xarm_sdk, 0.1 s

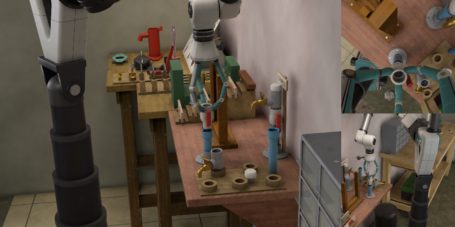R 337 -240 974, 0 -1 -100, -29 -96 1, 24, tips 0 -17 197, 17 10 198, -16 11 198. Base. Camera -636 -1492 1550, 52 78 -35, 82 -57 -5
arm.set_servo_cartesian([336.7, -239.5, 973.9, 179.2, 0.0, -17.1])
arm.set_gripper_position(119)
arm.move_thumb(0.0, -16.9, 197.0)
arm.move_index(16.6, 10.1, 198.2)
arm.move_middle(-16.2, 10.7, 198.4)
base.move(0.0, 0.0, 0.0)

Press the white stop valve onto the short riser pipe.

arm.set_servo_cartesian([337.0, -239.1, 971.7, 177.9, -0.1, -17.1])
arm.set_gripper_position(267)
arm.move_thumb(0.0, 20.2, 181.0)
arm.move_index(-35.4, -19.9, 165.3)
arm.move_middle(35.3, -19.6, 165.4)
